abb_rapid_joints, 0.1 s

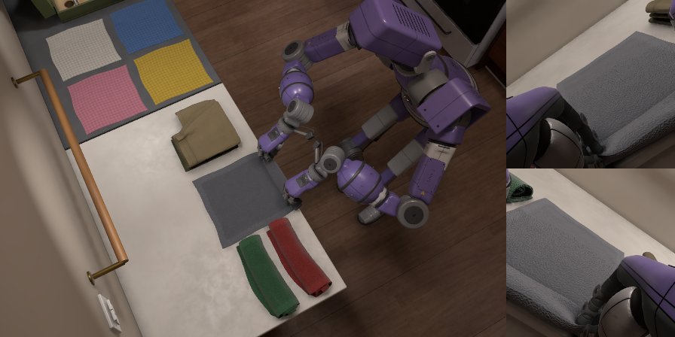R joints 74 30 -57 114 19 -88 61, 538 -64 834, 7 4 -100, 100 0 7, 0, tips 13 39 124, 23 51 125, 4 54 125, -12 46 120. L joints 75 36 -57 116 22 -84 61, 537 94 835, 8 -3 -100, -100 0 -8, 0, tips 17 -39 124, 22 -55 125, 5 -53 125, -12 -48 122. Torso joints 374. Base. Camera 958 632 2415, -20 -39 -90, -89 46 0
T_ROB_R: MoveAbsJ [74.4,30.3,-56.7,113.5,19.5,-87.7,61.1], vmax, fine, tool0;
T_ROB_R: g_MoveTo 0.0;
T_ROB_R: Set_thumb [13.4,38.9,123.9];
T_ROB_R: Set_index [22.8,51.3,125.5];
T_ROB_R: Set_middle [4.1,53.8,125.5];
T_ROB_R: Set_ring [-11.6,45.7,120.3];
T_ROB_L: MoveAbsJ [74.8,36.4,-56.9,115.7,22.3,-84.4,61.1], vmax, fine, tool0;
T_ROB_L: g_MoveTo 0.0;
T_ROB_L: Set_thumb [16.7,-39.2,123.6];
T_ROB_L: Set_index [22.3,-54.9,125.1];
T_ROB_L: Set_middle [4.8,-53.4,125.4];
T_ROB_L: Set_ring [-12.3,-48.3,122.0];
Set_torso [374.3];
Set_base [0.0,0.0,0.0];

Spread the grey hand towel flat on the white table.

T_ROB_R: MoveAbsJ [77.1,28.2,-54.5,108.3,27.4,-90.5,57.7], vmax, fine, tool0;
T_ROB_R: g_MoveTo 0.5;
T_ROB_R: Set_thumb [18.6,66.4,111.2];
T_ROB_R: Set_index [19.6,35.8,118.3];
T_ROB_R: Set_middle [4.7,44.5,121.3];
T_ROB_R: Set_ring [-11.4,44.7,119.8];
T_ROB_L: MoveAbsJ [77.8,34.1,-55.3,110.2,30.9,-87.6,57.3], vmax, fine, tool0;
T_ROB_L: Set_thumb [18.4,-65.1,111.5];
T_ROB_L: Set_index [20.0,-39.3,117.9];
T_ROB_L: Set_middle [4.9,-43.9,120.9];
T_ROB_L: Set_ring [-12.5,-49.0,121.7];
Set_base [0.1,0.0,0.0];
